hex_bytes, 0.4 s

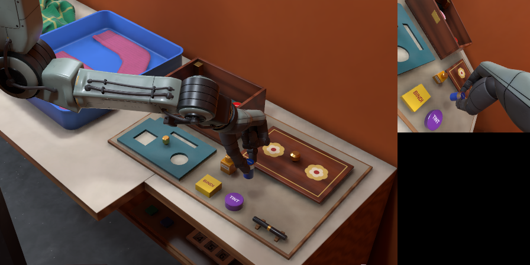R 109 799 868, 29 94 -18, 49 1 87, 9, tips 20 34 148, 21 72 150, 8 53 76, -13 51 68. Camera 891, 0 64 77, 100 0 0

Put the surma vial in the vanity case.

7C78A54C98B18298E6FFF800800800800800800800800800800800800
